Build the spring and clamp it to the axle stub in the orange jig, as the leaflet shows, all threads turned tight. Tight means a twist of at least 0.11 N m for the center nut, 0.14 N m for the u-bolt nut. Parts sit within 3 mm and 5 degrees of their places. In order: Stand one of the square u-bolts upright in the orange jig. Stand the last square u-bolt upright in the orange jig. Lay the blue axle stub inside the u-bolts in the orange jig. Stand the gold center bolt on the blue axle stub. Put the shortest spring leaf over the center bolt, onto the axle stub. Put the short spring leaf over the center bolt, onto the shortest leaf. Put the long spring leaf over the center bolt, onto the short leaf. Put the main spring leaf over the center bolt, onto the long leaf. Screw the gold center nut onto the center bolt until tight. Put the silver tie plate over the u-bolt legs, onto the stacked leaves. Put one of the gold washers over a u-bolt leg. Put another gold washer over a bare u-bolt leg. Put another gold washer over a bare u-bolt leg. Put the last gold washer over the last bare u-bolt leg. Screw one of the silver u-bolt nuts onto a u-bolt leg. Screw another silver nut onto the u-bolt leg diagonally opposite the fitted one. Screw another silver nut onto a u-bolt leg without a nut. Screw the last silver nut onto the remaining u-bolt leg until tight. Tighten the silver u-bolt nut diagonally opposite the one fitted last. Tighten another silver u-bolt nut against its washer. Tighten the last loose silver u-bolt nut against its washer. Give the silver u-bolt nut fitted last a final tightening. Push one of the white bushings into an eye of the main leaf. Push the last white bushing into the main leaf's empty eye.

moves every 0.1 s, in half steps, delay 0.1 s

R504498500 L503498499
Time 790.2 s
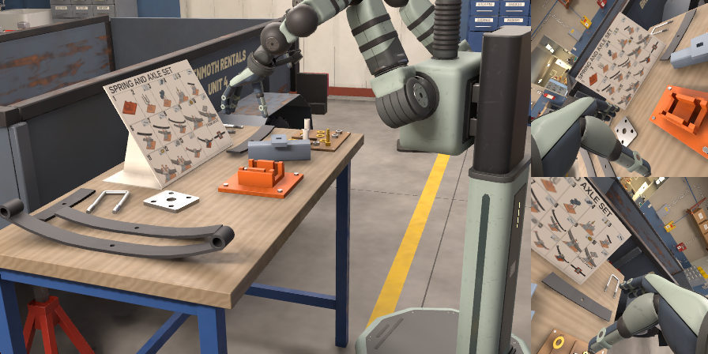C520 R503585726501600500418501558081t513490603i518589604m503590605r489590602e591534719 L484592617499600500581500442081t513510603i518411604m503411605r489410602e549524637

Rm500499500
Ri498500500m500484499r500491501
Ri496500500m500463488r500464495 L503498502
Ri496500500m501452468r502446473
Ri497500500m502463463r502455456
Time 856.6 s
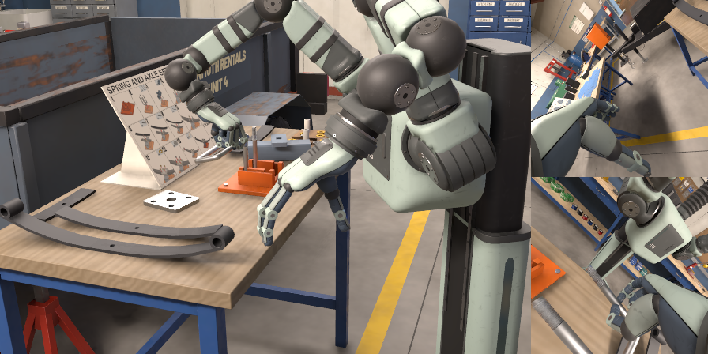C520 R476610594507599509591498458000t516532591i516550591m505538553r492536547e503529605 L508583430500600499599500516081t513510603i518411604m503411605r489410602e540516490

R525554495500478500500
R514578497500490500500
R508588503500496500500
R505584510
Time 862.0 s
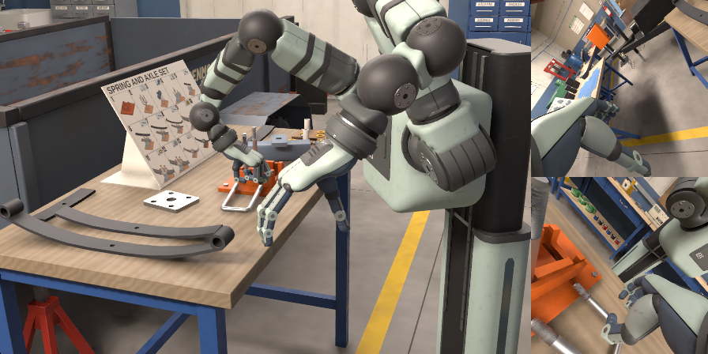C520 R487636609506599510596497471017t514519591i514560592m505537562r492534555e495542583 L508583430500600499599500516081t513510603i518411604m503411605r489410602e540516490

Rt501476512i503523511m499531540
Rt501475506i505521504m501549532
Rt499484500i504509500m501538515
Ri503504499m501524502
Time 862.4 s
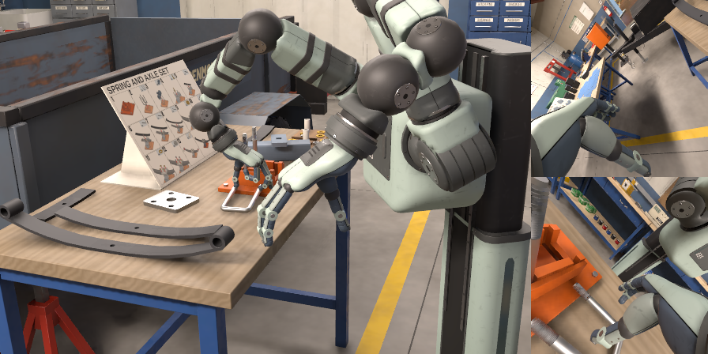C520 R487636609506599510596497471072t515494604i517587605m505571605r492534555e495542583 L508583430500600500599500516081t513510603i518411604m503411605r489410602e540516490

Rt498497499i502503499m500512499
hold
Rt499499500m500504500
hold
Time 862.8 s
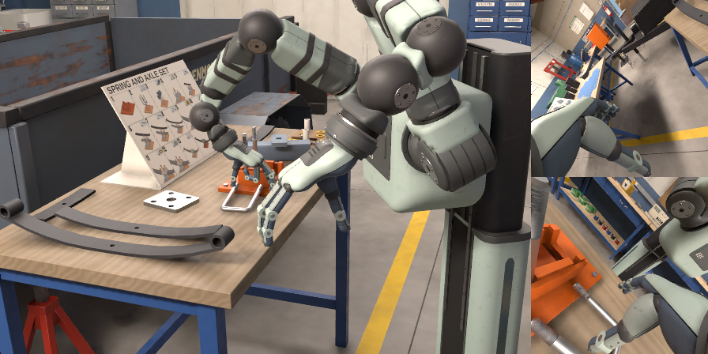C520 R487636609506599510596497471081t513490603i520588605m505589605r492534555e495542583 L508583430500600500599500516081t513510603i518411604m503411605r489410602e540516490

hold
R493494507500512500500
R484488514500526500500
R472482522500542500500
R463480528501554498500
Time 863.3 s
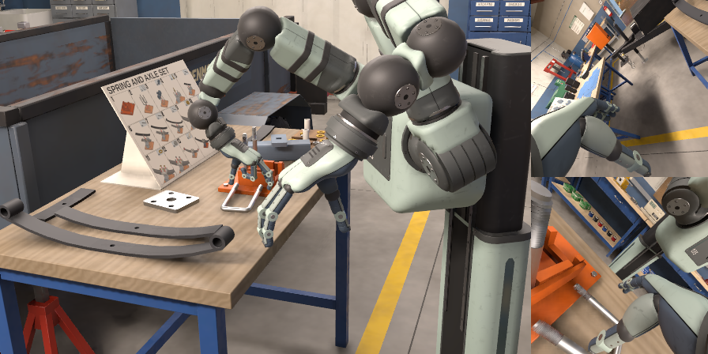C520 R486636610506599510594497465081t512489603i520588605m505590605r492534555e494541589 L508583430500600500599500516081t513510603i518411604m503411605r489410602e540516490

R455476533501564498500
R451472535503570499500
R451470535501572498500
R451470535501574498500
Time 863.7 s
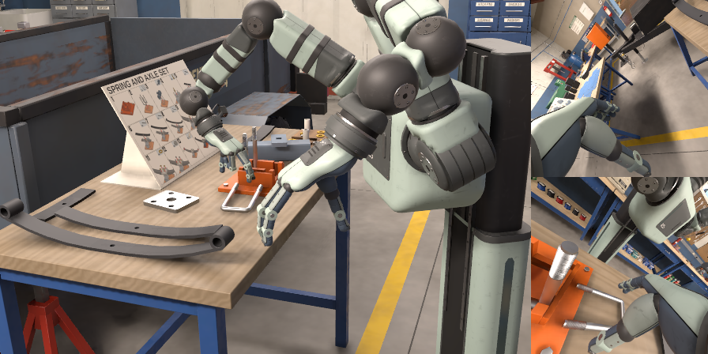C520 R477631616511599507572497430081t512489603i520588605m505590605r492534555e497539616 L508583430500600500599500516081t513510603i518411604m503411605r489410602e540516490

R452470534501574498500
R451470532501572498500
R451470532499572497500
R451470532499572497500
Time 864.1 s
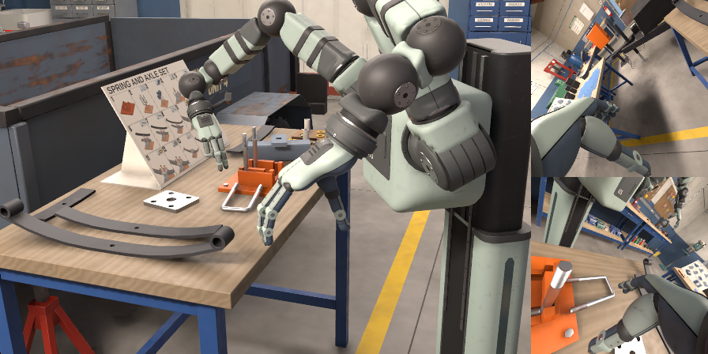C520 R464624624516599500520497402081t512489603i520588605m505590605r492534555e505541636 L508583431500600499599500516081t513510603i518411604m503411605r489410602e540516490

R451472532499572497500
R452470531500572500500
R452470531500572500500
R453470529498570499500
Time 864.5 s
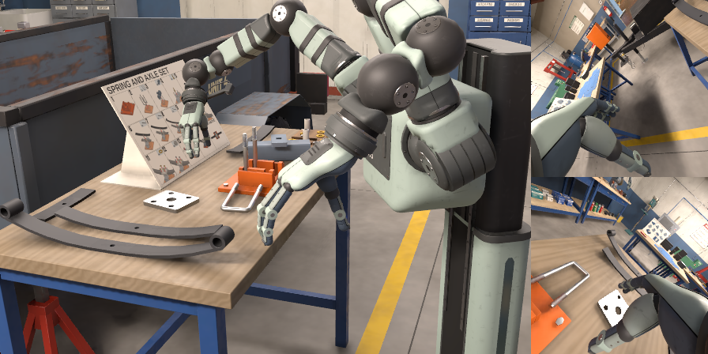C520 R455619630516598492473497404081t512489603i520588605m505590605r492534555e512541645 L508583431500600499599500516081t513510603i518411604m503411605r489410602e540516490

R453470529498570499500
R452470531498570499500
R452468531498570499500
R452468531498572499500
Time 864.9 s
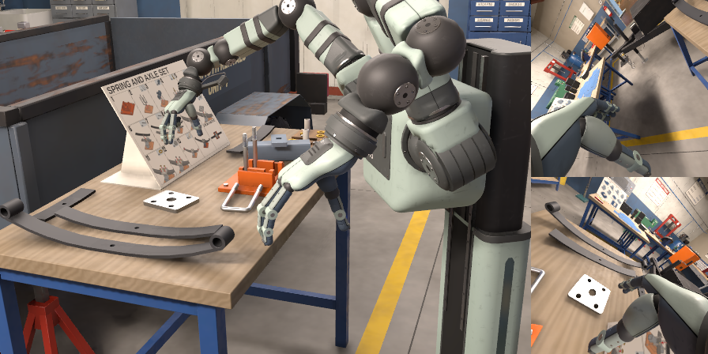C520 R444613636512598484428497430081t512489603i520588605m505590605r492534555e517538646 L508583431500600499599500516081t513510603i518411604m503411605r489410602e540516490

R453468529500570500500
R454470527500568500500
R459474523499558502500
R468478520499548502500
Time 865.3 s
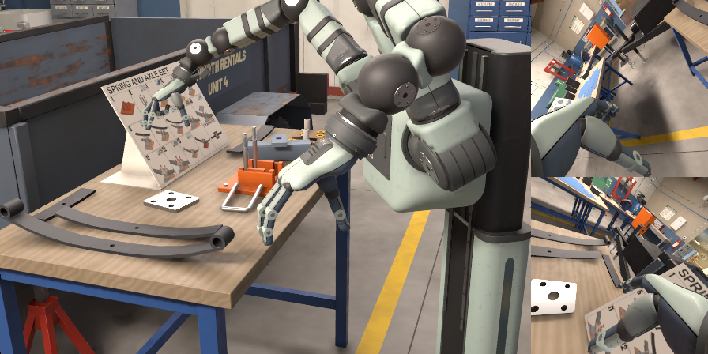C520 R433607643503598480403498475081t512489603i520588605m505590605r492534555e518533642 L508583431500600499599500516081t513510603i518411604m503411605r489410602e540516490

R479484515500534500500
R487488509500522500500
R495494504499512502500
hold
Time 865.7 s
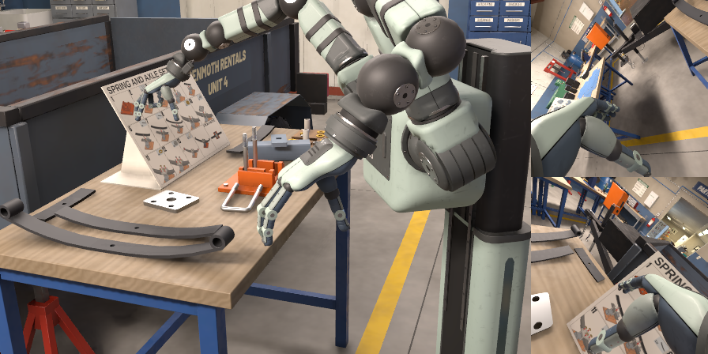C520 R426603647497598479400498507081t512489603i520588605m505590605r492534555e517531638 L508583431500600499599500516081t513510603i518411604m503411605r489410602e540516490

R501498498500500500500
hold
hold
hold
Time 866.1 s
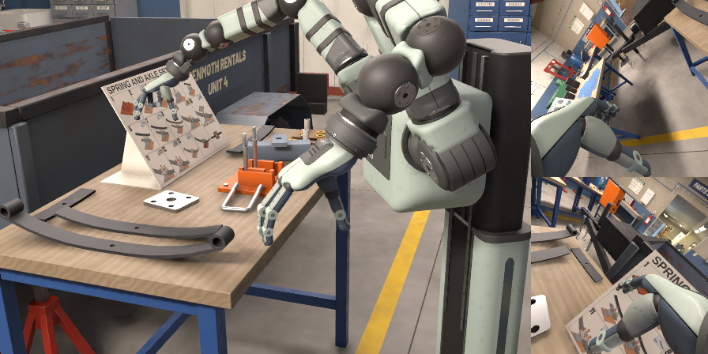C520 R425603647496598479401498511081t512489603i520588605m505590605r492534555e517531638 L508583431500600499599500516081t513510603i518411604m503411605r489410602e540516490

hold
R504498498
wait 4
B499501499
B496507496
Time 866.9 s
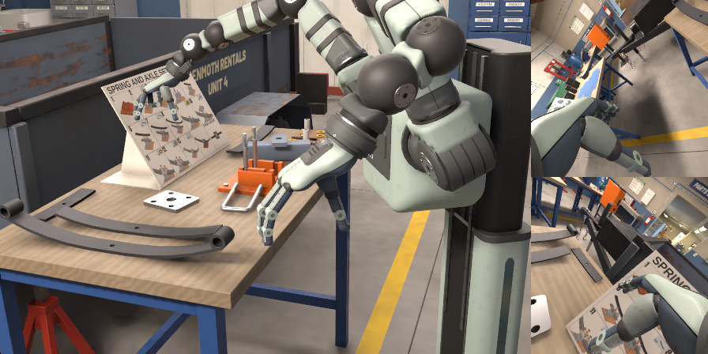C520 R425603647496598479401498510081t512489603i520588605m505590605r492534555e517531638 L508583431500600499599500516081t513510603i518411604m503411605r489410602e540516490

B492516491
B486527486
B481536481
B477545477
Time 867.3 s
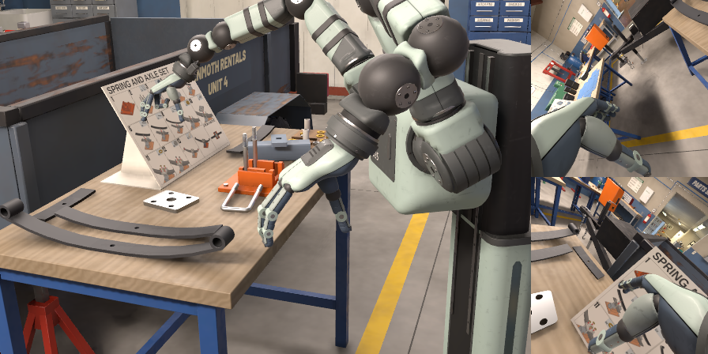C520 R431604646496598479401498513081t512489603i520588605m505590605r492534555e524530634 L508583428500600499599500514081t513510603i518411604m503411605r489410602e542516485

B474551473
B471556470
B470559469
B469560468
